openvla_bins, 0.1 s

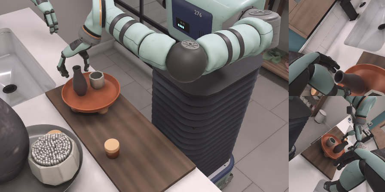R -321 -239 995, 0 74 68, 55 57 -61, 40, tips 13 13 104, 18 66 105, 3 66 105. L -208 -78 881, -1 73 68, 94 -23 26, 47, tips 12 -10 105, 18 -69 106, 3 -69 106. Base. Camera 696, 0 -74 -68

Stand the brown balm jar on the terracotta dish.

128 128 128 128 128 128 128 128 128 128 128 128 128 128 128 128 135 131 117 128 128 128 179 128 128 128 128 128 128 128 128 128 128 128 128
